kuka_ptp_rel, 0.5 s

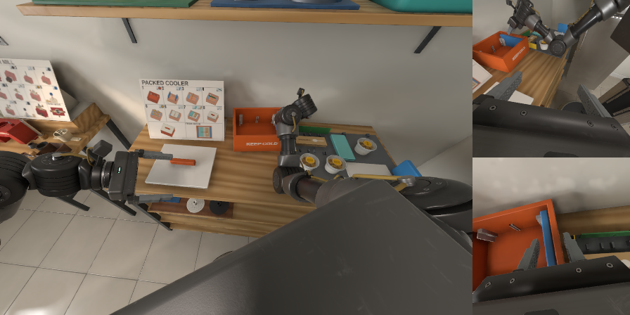R joints 33 7 21 96 58 -85 120, 615 -529 132, 62 -25 -74, -38 -92 0, 47. L joints 51 37 -38 126 -67 13 -117, 400 50 270, -14 -89 -43, -97 21 -13, 110. Torso joints 795. Base. Camera 119 -30 643, 56 -25 -79, -41 -91 0

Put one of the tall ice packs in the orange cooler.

R: PTP_REL {A1 1.45, A2 -7.05, A3 10.78, A4 -1.88, A5 -7.62, A6 6.98, A7 -3.87}
